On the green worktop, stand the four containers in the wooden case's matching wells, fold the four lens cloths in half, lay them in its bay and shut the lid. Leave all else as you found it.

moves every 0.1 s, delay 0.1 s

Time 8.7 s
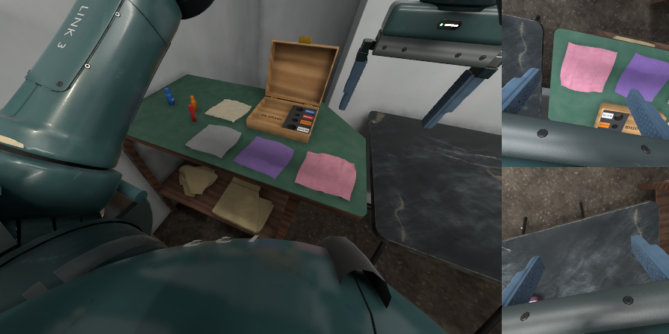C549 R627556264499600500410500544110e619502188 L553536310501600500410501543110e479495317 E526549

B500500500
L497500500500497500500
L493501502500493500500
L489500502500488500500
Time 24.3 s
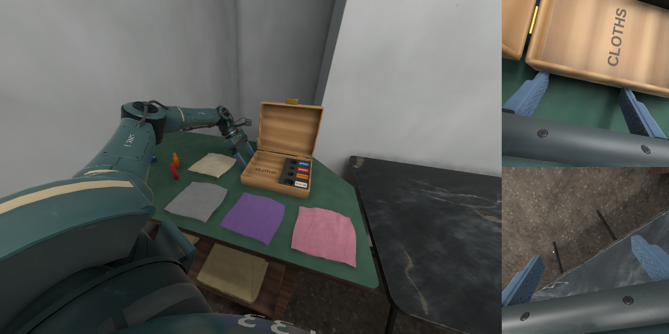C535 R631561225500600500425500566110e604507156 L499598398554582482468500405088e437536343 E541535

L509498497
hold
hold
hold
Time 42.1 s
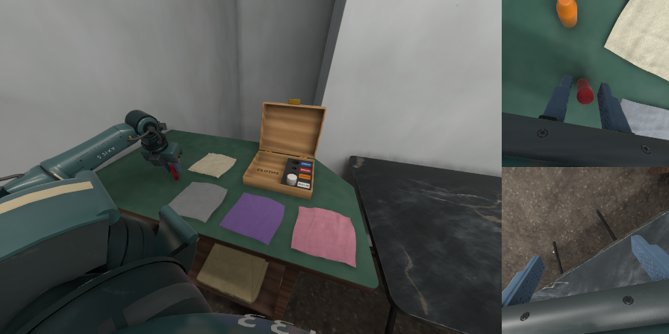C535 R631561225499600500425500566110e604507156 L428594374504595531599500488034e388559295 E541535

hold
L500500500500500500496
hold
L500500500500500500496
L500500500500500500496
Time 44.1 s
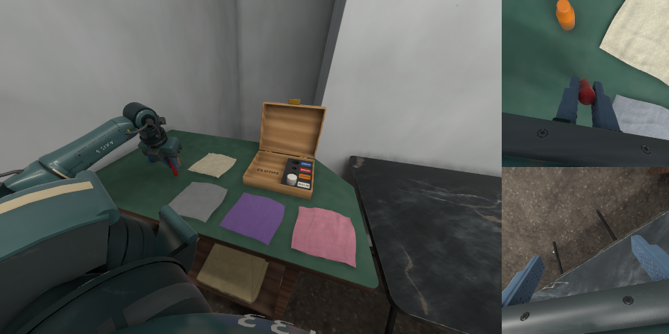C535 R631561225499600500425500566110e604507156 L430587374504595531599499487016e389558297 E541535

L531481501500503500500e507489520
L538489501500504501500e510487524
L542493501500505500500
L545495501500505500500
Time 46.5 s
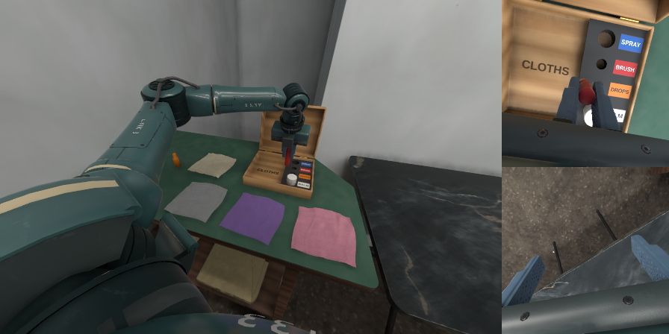C535 R631561225499600500425500566110e604507156 L534578377511595529593500464016e454525344 E541535

L502501500
hold
hold
L503501503
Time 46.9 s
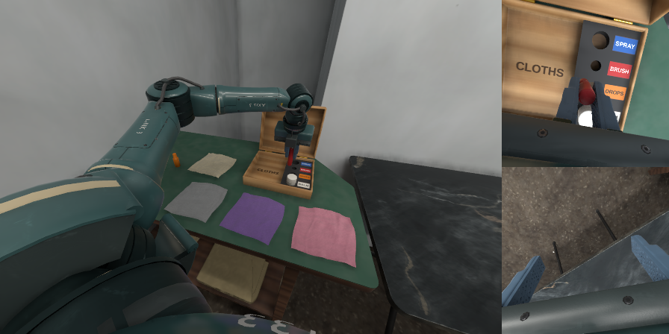C535 R631561225499600500425500566110e604507156 L536578377512595529593500464016e456526344 E541535

L508503506
L513505510
L515508512
L512510509
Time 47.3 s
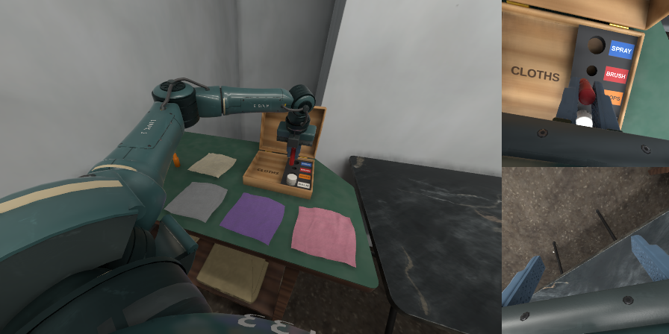C535 R631561225499600500425500566110e604507156 L539579379511595529593500464016e460526344 E541535

L507512505
L503510503
L501508501
hold
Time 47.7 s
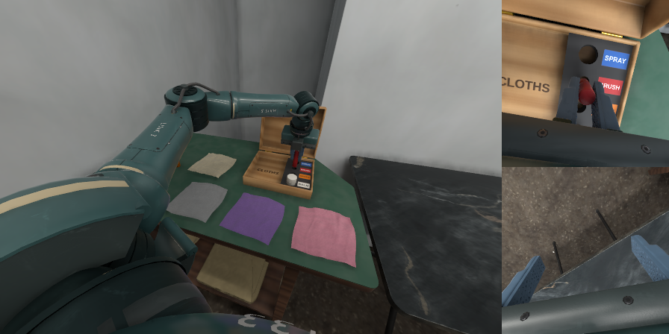C535 R631561225499600500425500566110e604507156 L542584382511595529593500464016e464528345 E541535

L500501500
hold
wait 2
L500502500
L500504500
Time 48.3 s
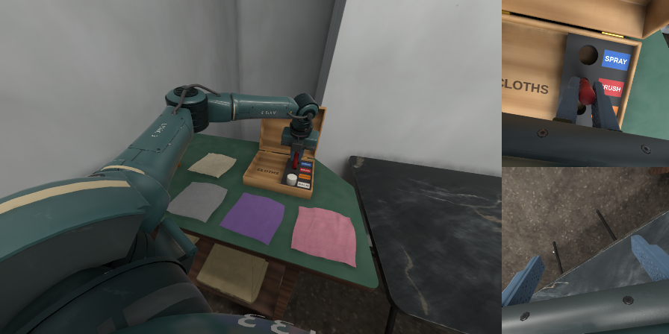C535 R631561225499600500425500566110e604507156 L542585382511595529593500464016e464529345 E541535

L500505500
L500505500
L500505500
L500505500
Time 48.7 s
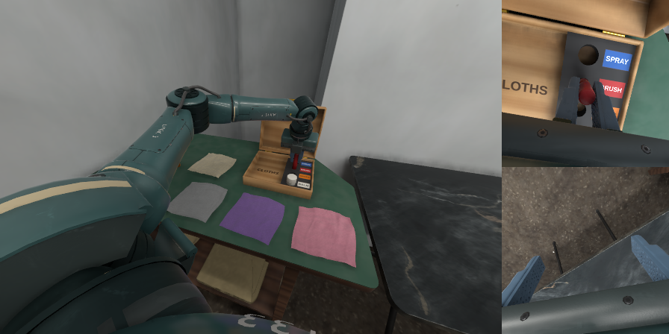C535 R631561225499600500425500566110e604507156 L542587382511595529593500464016e464530345 E541535

L500505500
L500505500
L500505500
L500505500
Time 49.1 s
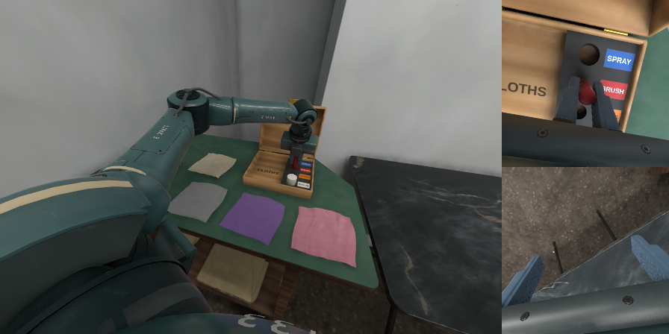C535 R631561225499600500425500566110e604507156 L542589382511595529593500464016e464531345 E541535

L500505500
L500505500
L500505500
L500504499
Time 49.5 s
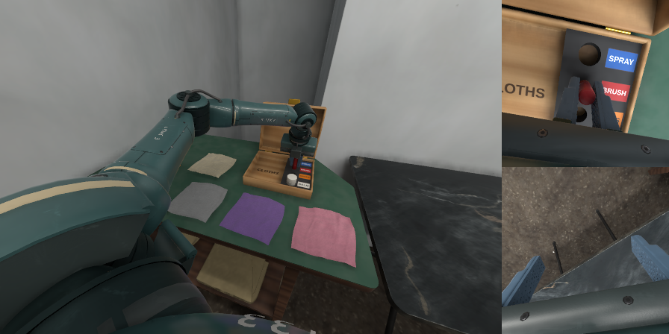C535 R631561225499600500425500566110e604507156 L542591382511595529593500464016e464532345 E541535

L499504499
L500500500
hold
hold
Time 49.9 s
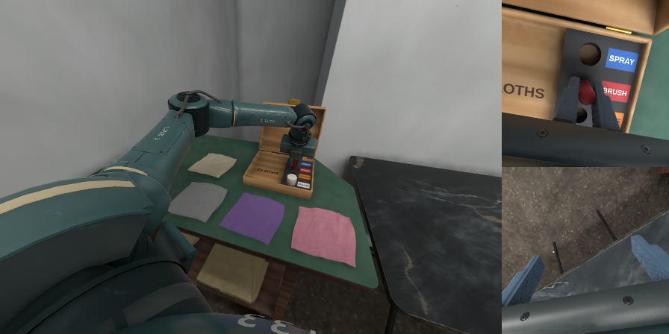C535 R631561226499600500425500566110e604507156 L542592382512595529593500464016e464532345 E541535

hold
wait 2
L500500500500500500516
hold
hold
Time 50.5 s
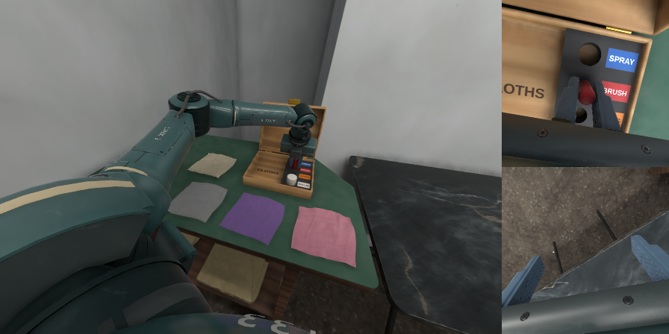C535 R631561225499600500425500566110e604507156 L542592382511595529593500464022e464532345 E541535

hold
hold
hold
L498492497
L497482495
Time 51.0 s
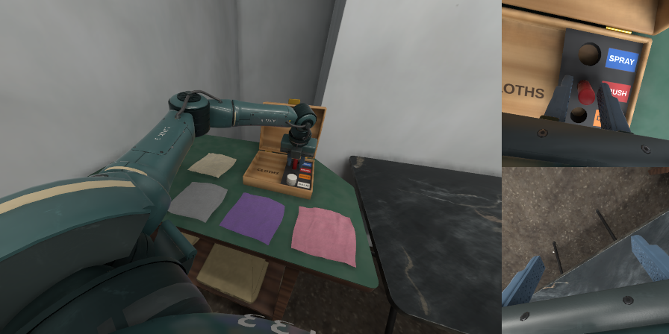C535 R631561225499600500425500566110e604507156 L542591382511595529593500464032e464532345 E541535

L493472492
L488467491500500500503
L479472494500499500500
L470481498500498500500
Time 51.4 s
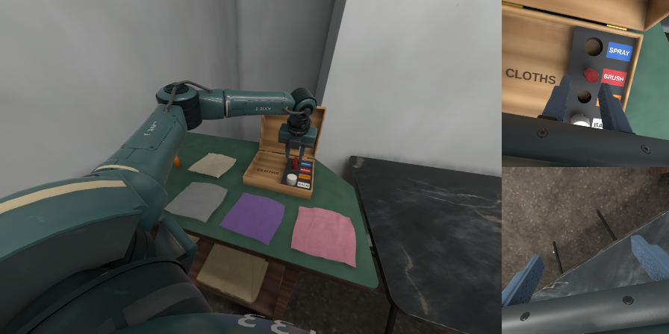C535 R631561226499600500425500566110e604507156 L538579379512595529593500464035e460527345 E541535

L461491502499497501500
L456495505499497501500
L454498506500497500500
L453498506500497500500
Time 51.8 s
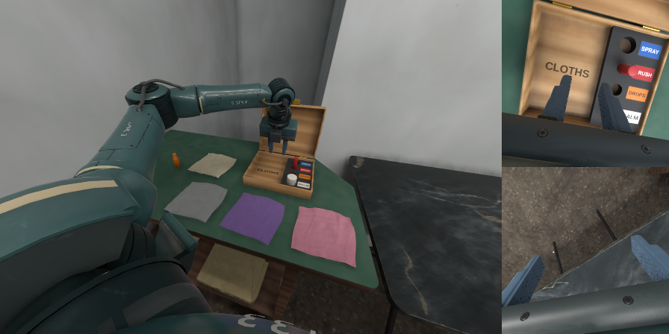C535 R631561225499600500425499566110e604507156 L521575380510595529595500468035e446527343 E541535

L453498505500496500500
L454499505500497500500
L454499506500497501500
L454498506500497501503
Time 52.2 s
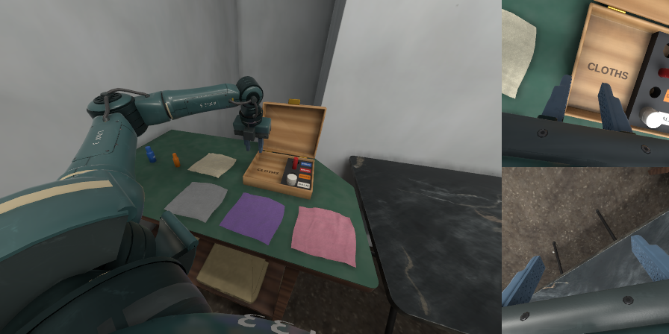C535 R631561225499600500425499566110e604507156 L501575382509595530596500473035e428531339 E541535

L453498506499496500500
L453498506499496500500
L453499506500497501500
L454499505500497501500
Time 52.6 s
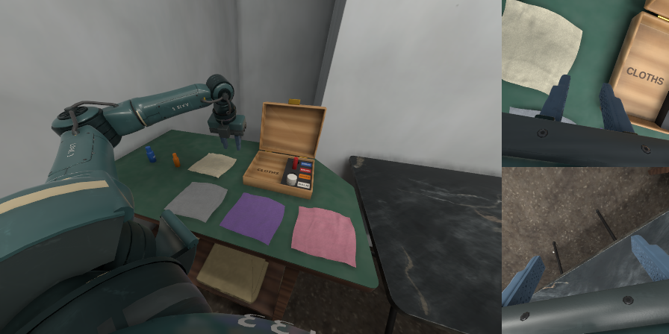C535 R631561225499600500425499566110e604507156 L480574385507595530598500478038e415536332 E541535

L453501505500497500500
L454503506500497500500
L454505506500496501500
L454507505500496501500
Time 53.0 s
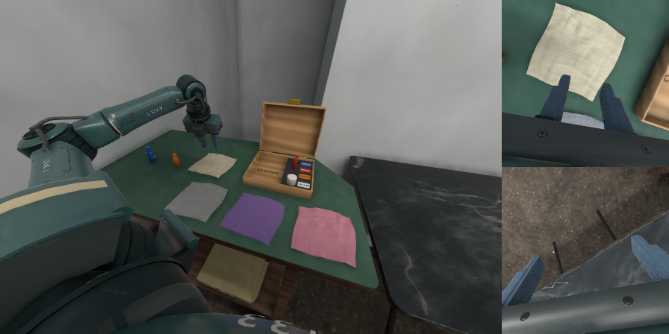C535 R631561225499600500425499566110e604507156 L460575388506595530598500482038e404541323 E541535

L454508505500496500500e485515480
L454507505500496500500e487516482
L455507505500496500500
L455508505500496501500
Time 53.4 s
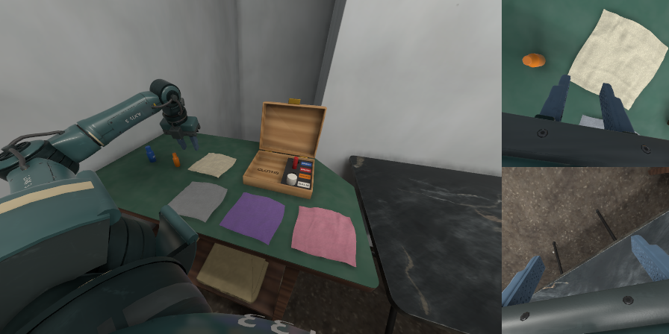C535 R631561225499600500425499566110e604507156 L440578390504595530599500488038e397547315 E541535

L460507504500497501500
L468505503500498500500
L477504502500498500500
L486502502
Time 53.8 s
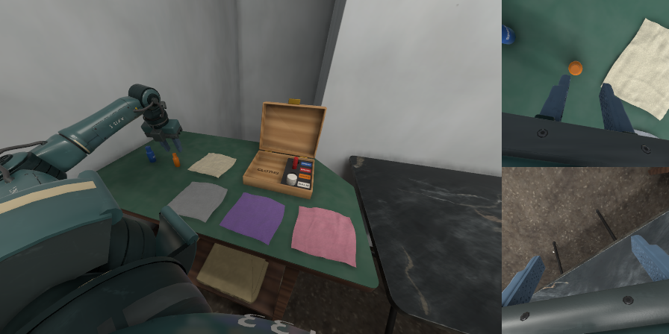C535 R631561225499600500425500566110e604507156 L424581391503595530600500492038e394550309 E541535

L493501501
hold
hold
hold
L501504501
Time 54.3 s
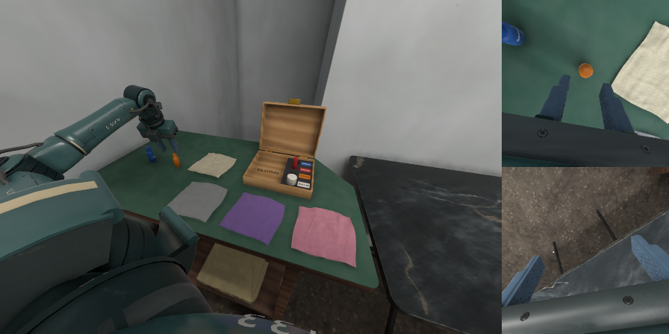C535 R631561225499600500425500566110e604507156 L421581392502595530600500493038e393551308 E541535

L501508503
L501514504501500500500
L501519505e500503499
L501520506e501503501
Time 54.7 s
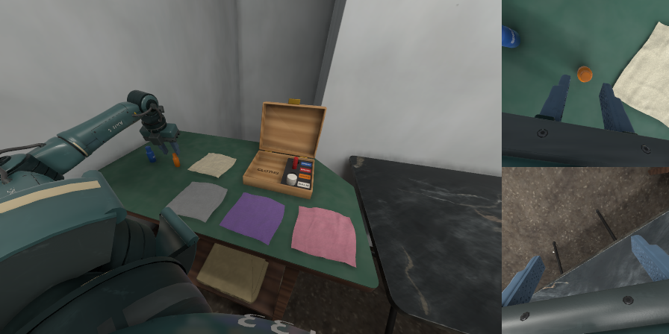C535 R631561225499600500425500566110e604507156 L421586393502595531600500493038e393550308 E541535

L501519506
L501517505
L500514504
L500510503
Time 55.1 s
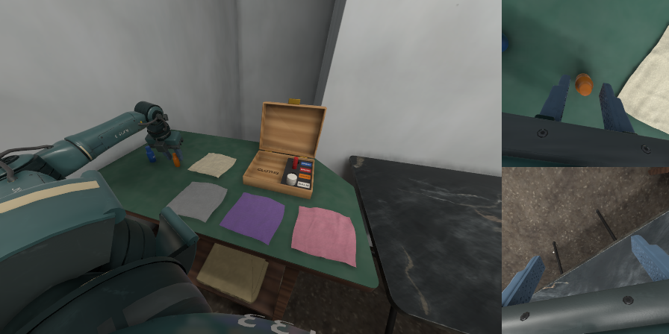C535 R631561225499600500425500566110e604507156 L422593395502595531600500493038e393551309 E541535

L500506502
L500503501
hold
L500500500
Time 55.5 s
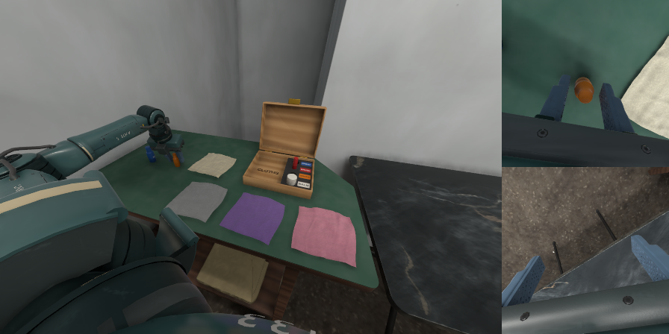C535 R631561225499600500425500566110e604507156 L422596396502595531600500493038e394550309 E541535

hold
L500500500500500500496
hold
L500500500500500500496
L500500500500500500496
hold
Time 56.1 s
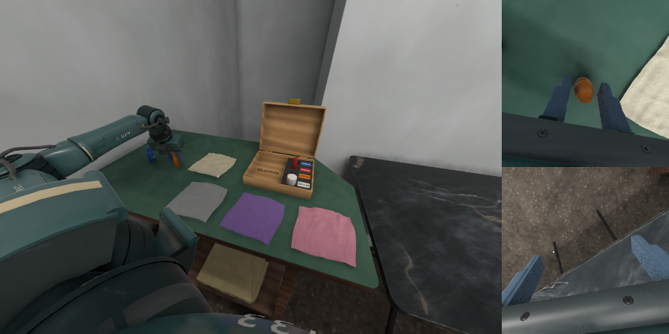C535 R631561225499600500425500566110e604507156 L422596396502595531600500493034e394550309 E541535

L500500500500500500496
hold
L500500500500500500496
hold
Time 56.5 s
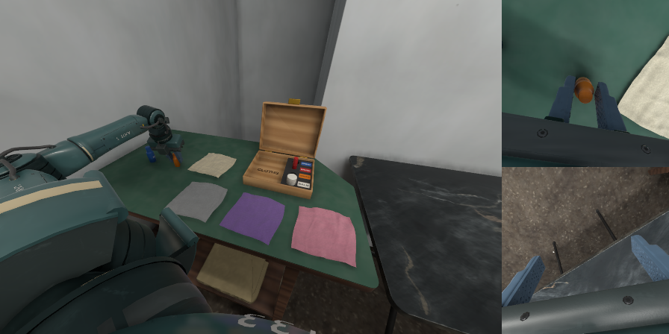C535 R631561225499600500425500566110e604507156 L422596396502595531600500493026e394550309 E541535

L500500500500500500496
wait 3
L500500500500500500496
hold
hold
L501491500
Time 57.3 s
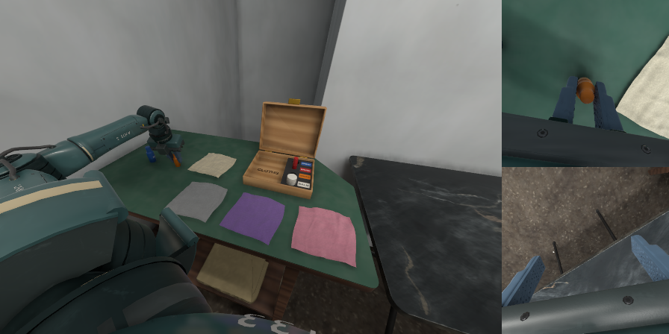C535 R631561225499600500425500566110e604507156 L422596396502595531600500493021e394550309 E541535

L502480500
L504468499
L508462498
L521470497500502500500
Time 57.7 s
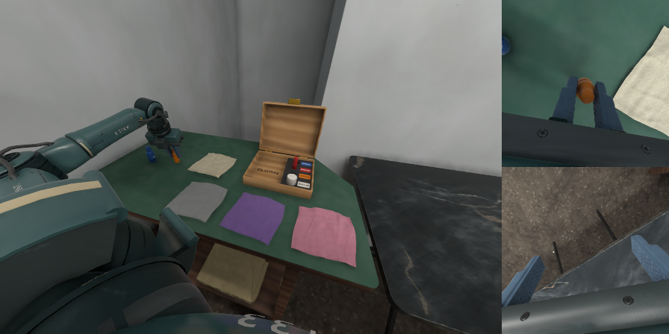C535 R631561225499600500425500566110e604507156 L423588396502595531600500493021e394550310 E541535

L534483494500504500500
L543492493500505500500
L546496492500505500500
L548498491500506500500
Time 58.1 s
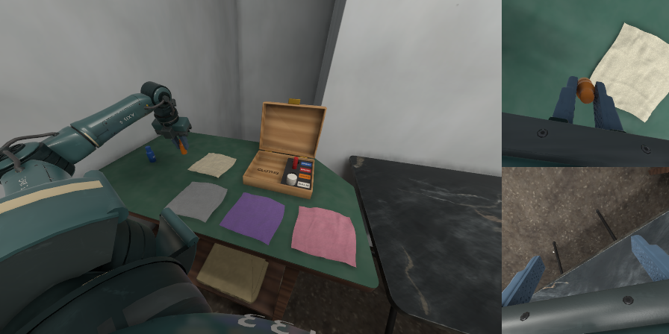C535 R631561225499600500425500566110e604507156 L436579394503595531599500488021e397547314 E541535

L548498491500506500500
L548498492500506499500
L548498492499505499500
L547498492499505500500
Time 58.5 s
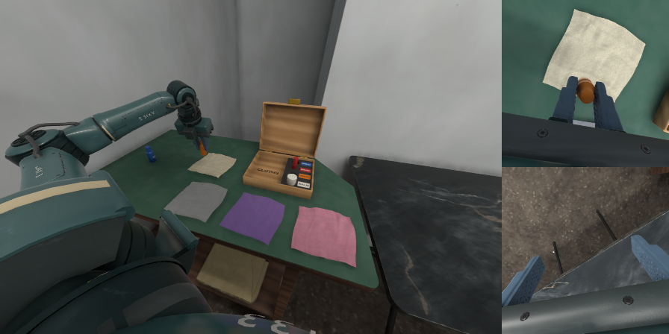C535 R631561225499600500425500566110e604507156 L456578390506595531598501480021e402543320 E541535

L547498492500506500500e521487518
L548497491500506500500e522484517
L548497491500505499500
L547497492500505500500
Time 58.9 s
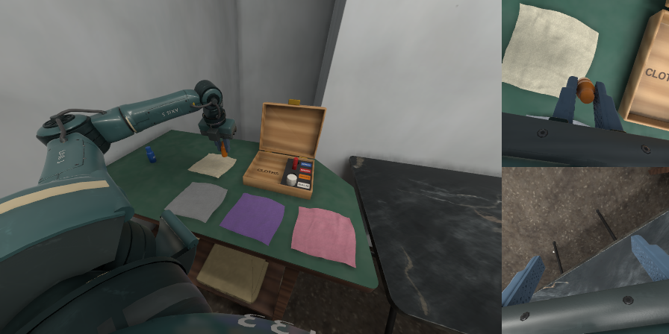C535 R631561225500600500425500566110e604507156 L477577386508595530596501472021e411538329 E541535

L547499492500505500500
L548500491500504499500
L547502490
L546503490500501500500
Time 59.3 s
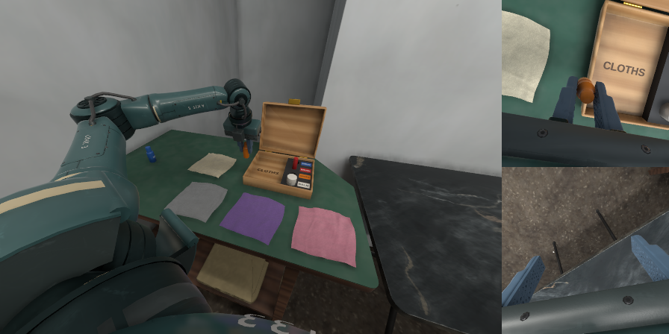C535 R631561225499600500425500566110e604507156 L498576382510595529594500465021e423532336 E541535

L546504490e537487512
L546504489
L546503490
L546505490
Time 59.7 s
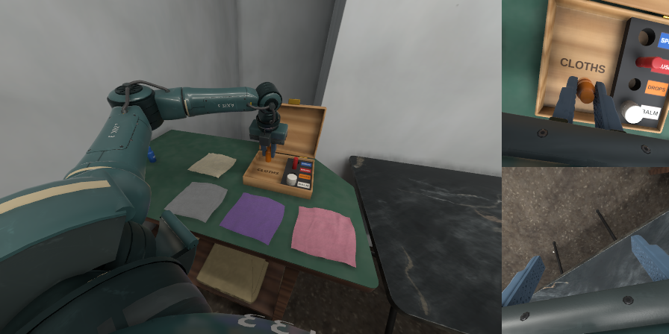C535 R631561226500600500425500566110e604507156 L518578378510595529594501465021e440527342 E541535

L543507490
L533513491
L521517494
L510517497
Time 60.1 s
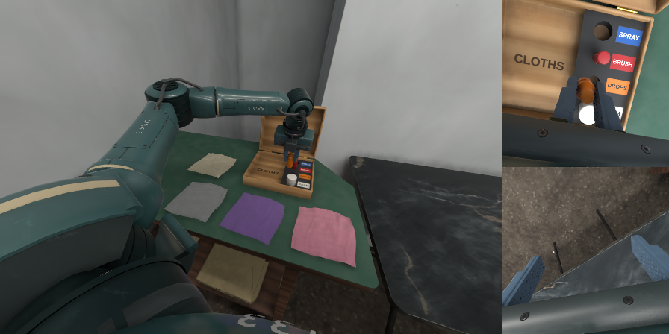C535 R631561226499600500425500566110e604507156 L536581373510595529593501464021e456526344 E541535

L504513499
L501507500
hold
hold
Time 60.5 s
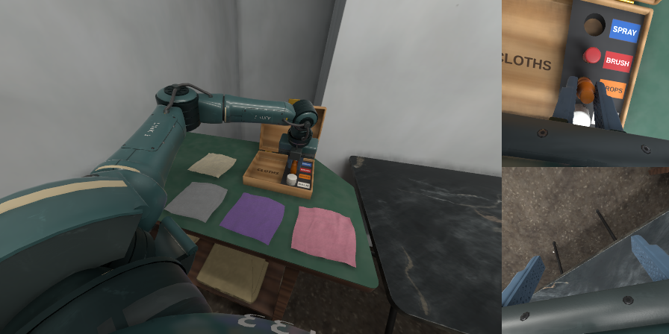C535 R631561225499600500425500566110e604507156 L539587373511595529593501464021e459528345 E541535

hold
L500501499
L500503499
L499505499
L499506500
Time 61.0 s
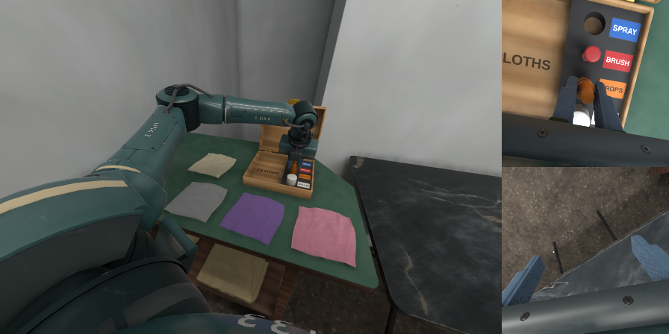C535 R631561225499600500425500566110e604507156 L539588372511595529593500465021e459528345 E541535

L500505500
L500505500
L500505500
L500505500
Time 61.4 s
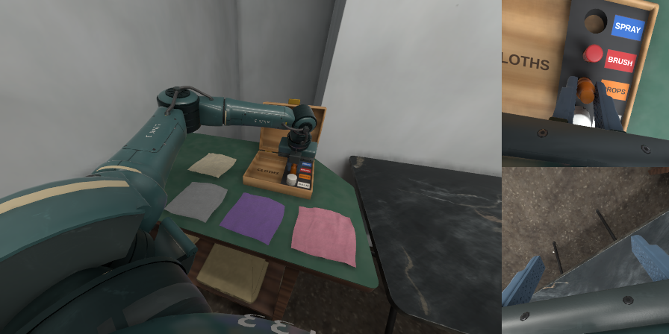C535 R631561225499600500425500566110e604507156 L539590372511595529593500464021e459529345 E541535

L500505500
L500505500
L500505500
L500505500
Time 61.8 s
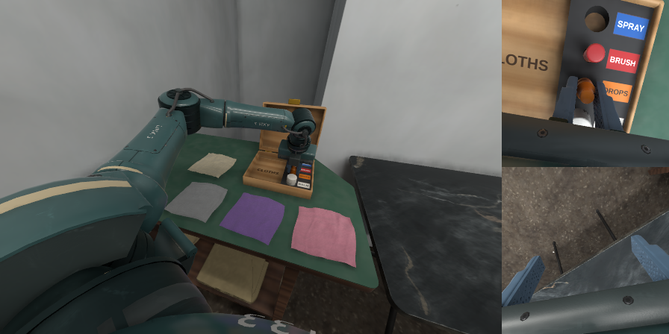C535 R631561225499600500425500566110e604507156 L539592372511595529593501464021e459530345 E541535

L500505500
L500505500
hold
L500500500
hold
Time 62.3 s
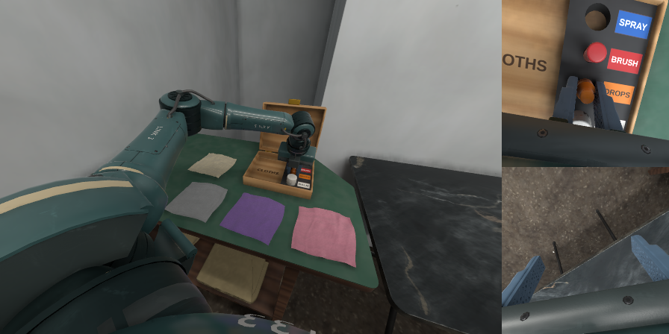C535 R631561226499600500425500566110e604507156 L539594373511595529593500464021e459531345 E541535

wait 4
L500500500500500500515
hold
hold
hold
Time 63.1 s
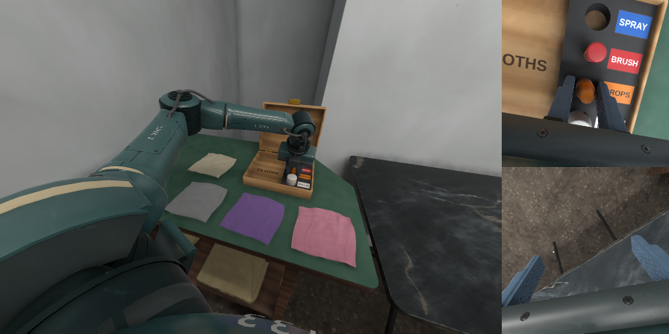C535 R631561225499600500425500566110e604507156 L539594372511595529593501464032e460531345 E541535

hold
hold
L499492497
L498482495
L495470492
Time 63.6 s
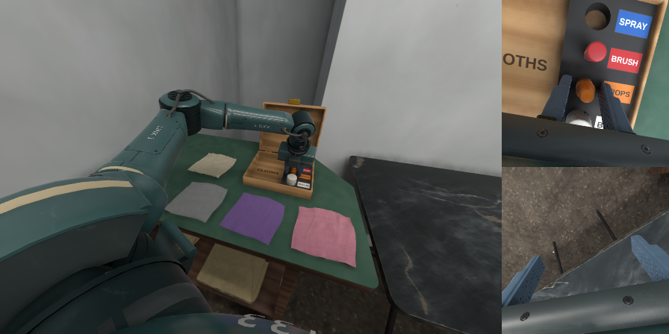C535 R631561225499600500425500566110e604507156 L539593372510595529593501464036e459531345 E541535

L491465491500500500503
L483468494500498500500
L474477499500497500500
L466487505500496500500
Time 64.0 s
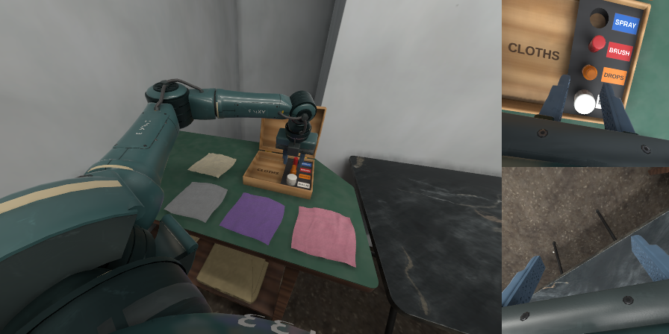C535 R631561226499600500425499566110e604507156 L534579369511595530594500465039e454526344 E541535

L459493509501495500500
L456497511501495500500
L455499512500495500500
L454499513500494500500e463506488
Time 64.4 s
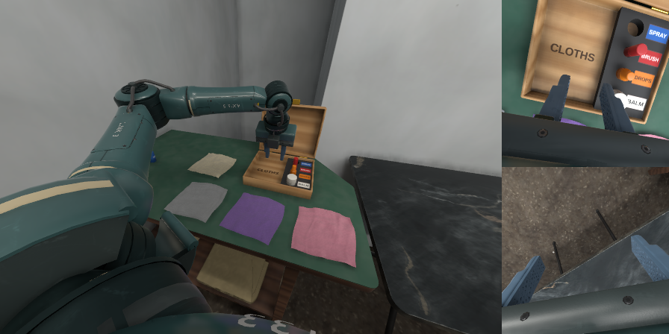C535 R631561225499600500425499566110e604507156 L518575372509595531596500472039e439527342 E541535

L454499513500494500500
L455499512501495500500
L454499512501494500500
L454499512500494500500
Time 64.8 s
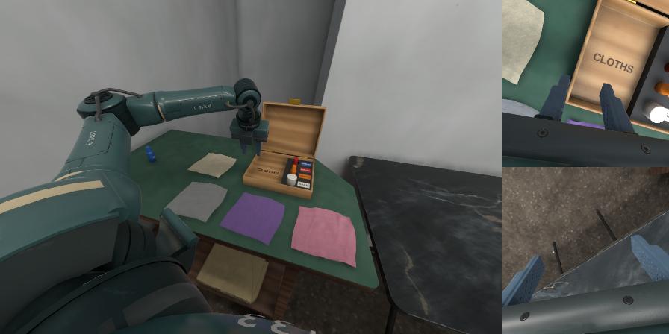C535 R631561225499600500425499566110e604507156 L498575378507594532598500480039e423531336 E541535

L455499512500494500503
L455499512500494501500
L454498512501495501500
L454498512501495500500
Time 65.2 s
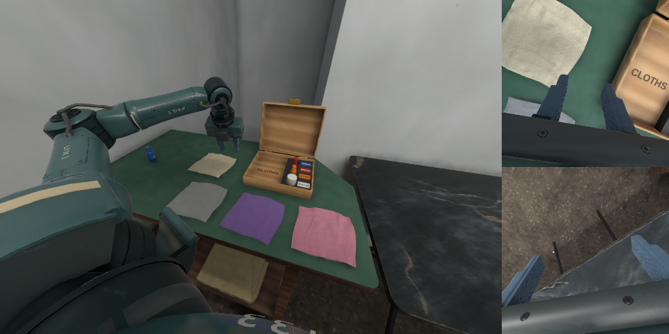C535 R631561225499600500425499566110e604507156 L478575383504594533599500489042e411537329 E541535

L455499512501494500500
L455499513501494500500
L455500512500494500500
L454500511500494500500
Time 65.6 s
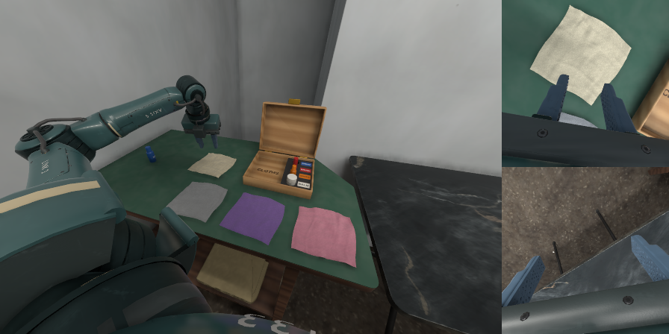C535 R631561225499600500425499566110e604507156 L458574388502594534600499497042e402542321 E541535

L454502510501495501500
L454503510501495501500e490512485
L454505509500495500500e492512488
L454505508500495500500e493510489
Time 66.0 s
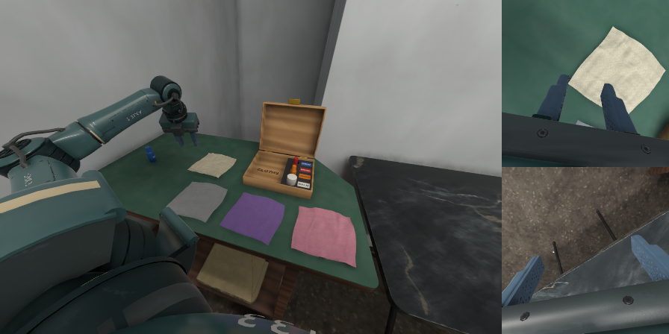C535 R631561226499600500425499566110e604507156 L438575393499594535600500505042e397547315 E541535

L453506508501495501500e493507489
L454505508501495501500e494505490
L454505508501494500500e496505493
L453505508501494500500e497505494
